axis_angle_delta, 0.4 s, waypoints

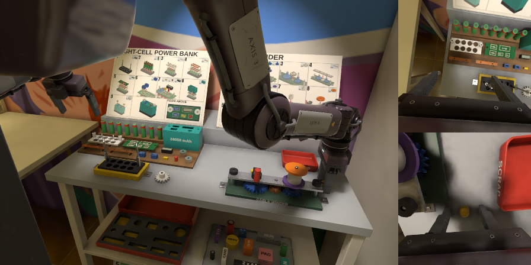R 414 -552 12, 0 0 -100, 100 -5 0, 59. L 409 217 184, 34 0 -94, 0 -100 0, 110. Base. Camera -238 -291 457, 89 16 -43, 19 -98 1

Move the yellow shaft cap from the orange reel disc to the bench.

right position: 0.0 0.0 0.2; rotation: 0.91 0.25 -0.33 0.4; gripper: 7.0
left position: 0.0 0.1 0.0
base: 0.0 0.0 0.0
